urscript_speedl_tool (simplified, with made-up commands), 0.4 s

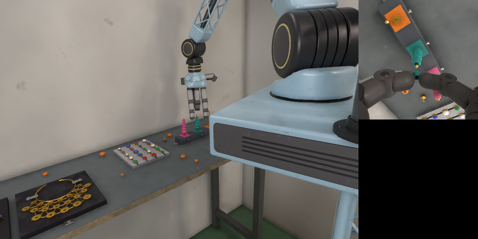R 61 313 1094, 0 100 1, 5 1 -100, 5, tips 0 -17 158, 30 95 177, 0 11 160, -30 98 175. Base. Camera 457, -2 31 95, 100 7 0

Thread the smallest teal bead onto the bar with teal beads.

speedl(in_tool([0.000, 0.000, 0.043, 0.00, 0.00, 0.00]), a=5)
rq_move(254)
set_thumb([0.000, 0.000, 0.000])
set_index([0.000, 0.000, 0.000])
set_middle([0.000, 0.000, 0.000])
set_ring([0.000, 0.000, 0.000])
set_base([0.000, 0.000, 0.000])
